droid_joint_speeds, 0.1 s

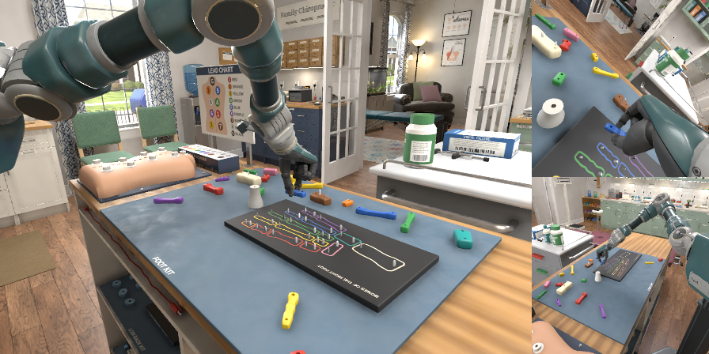R joints 46 118 -81 113 52 -30 71, 309 -580 78, 0 0 -100, 76 -65 0, 3, tips 15 34 124, 16 57 125, 6 45 63, -10 43 56, -22 42 51. Torso joints 722. Base. Camera -478 -523 362, 95 2 -30, 1 -100 -4

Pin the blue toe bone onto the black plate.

[0.23, 0.07, -0.35, 0.26, -0.49, -0.45, 0.85, 1.00, 0.000, 0.000, 0.000, 0.000, 0.000, 0.000, 0.000, 0.000, 0.000, 0.000, 0.000, 0.000, 0.000, 0.000, 0.000, 0.000, 0.000, 0.000, 0.00]
